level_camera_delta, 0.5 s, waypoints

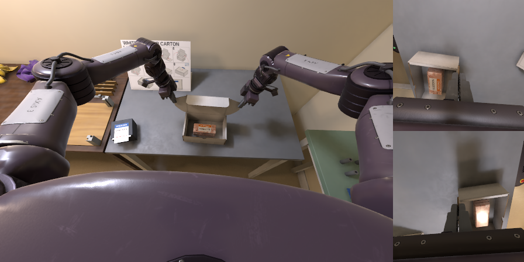R 228 624 465, -23 97 1, -14 -3 -99, 2. L -117 622 496, 25 97 -4, 4 3 100, 2. Base. Camera 809, 0 89 45, 100 0 0

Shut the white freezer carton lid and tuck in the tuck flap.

R482498463501569499498 L510500460500430502499 B500500500
